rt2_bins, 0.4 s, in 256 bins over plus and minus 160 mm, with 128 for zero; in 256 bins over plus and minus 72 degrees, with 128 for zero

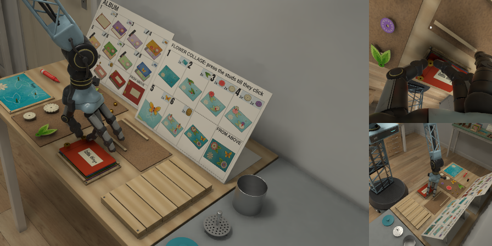R 755 40 873, 0 0 -100, 33 -95 0, 12, tips 0 -18 175, 30 109 169, 0 17 178, -30 109 169. Base. Camera 110 -757 1666, 67 45 -59, 61 -79 10

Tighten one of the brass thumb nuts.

0 128 129 128 128 128 52 255 128 127 129 128 128 128 128 128 128 128 128 128 128 128 128
